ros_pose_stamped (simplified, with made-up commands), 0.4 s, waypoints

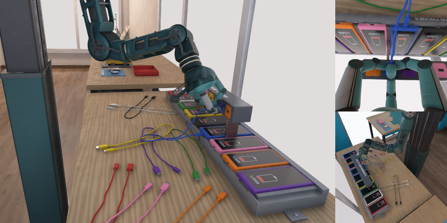R 441 -270 145, 63 -3 -78, 41 86 30, 12, tips 0 -15 137, 13 8 137, 11 -6 119. Base. Camera 61 -925 412, 29 89 -36, 95 -29 4
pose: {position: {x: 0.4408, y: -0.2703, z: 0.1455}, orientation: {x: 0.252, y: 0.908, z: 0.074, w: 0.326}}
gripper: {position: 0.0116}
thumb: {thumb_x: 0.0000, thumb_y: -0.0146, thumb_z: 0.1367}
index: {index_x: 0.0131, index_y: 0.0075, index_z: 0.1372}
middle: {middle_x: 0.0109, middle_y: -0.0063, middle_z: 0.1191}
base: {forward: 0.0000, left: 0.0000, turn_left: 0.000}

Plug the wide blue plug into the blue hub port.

pose: {position: {x: 0.4481, y: -0.2708, z: 0.1505}, orientation: {x: 0.250, y: 0.907, z: 0.073, w: 0.332}}
gripper: {position: 0.0000}
thumb: {thumb_x: 0.0000, thumb_y: 0.0061, thumb_z: 0.1198}
index: {index_x: -0.0170, index_y: -0.0055, index_z: 0.1062}
middle: {middle_x: 0.0119, middle_y: -0.0073, middle_z: 0.1201}
base: {forward: 0.0001, left: 0.0000, turn_left: 0.000}
